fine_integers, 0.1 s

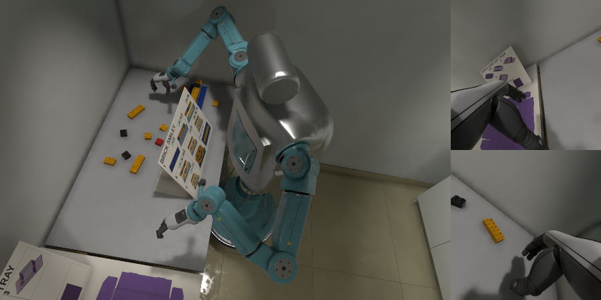R 341 -546 99, 3 -2 -100, 77 -64 4, 52, tips 15 13 124, 22 80 126, 5 81 126. L 463 233 243, 0 0 -100, -100 0 0, 96, tips 15 12 123, 21 -106 124, 4 -106 125. Base. Camera 525 556 1232, -28 -48 -83, -93 35 11
34133,-54598,9936,28138,13210,262,5206,1488,1336,12387,2151,8019,12564,455,8064,12580,46333,23283,24322,22194,-22188,-52,9600,1521,1198,12310,2118,-10567,12424,409,-10621,12529,0,0,0

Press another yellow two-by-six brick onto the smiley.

39344,-54245,9028,28784,11852,120,5215,1487,1323,12386,2154,8043,12561,454,8108,12575,46361,23311,24286,22187,-22183,-45,9600,1521,1198,12310,2118,-10567,12423,409,-10621,12529,-9,2,0
